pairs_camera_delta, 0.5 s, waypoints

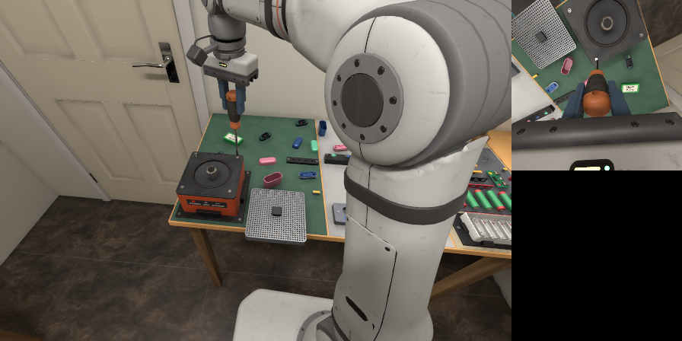R -53 -155 553, 0 67 74, -87 -37 33, 31. Base. Head 8 48. Camera 579, 0 -67 -74

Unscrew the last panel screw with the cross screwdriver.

position x=+1 y=+1 z=-1 rotation rx=-0.1 ry=+44.5 rz=+49.3 grip=-9 | base forward=+1 left=+0 turn_left=+0.0 | head pan=+0.0 tilt=+0.9
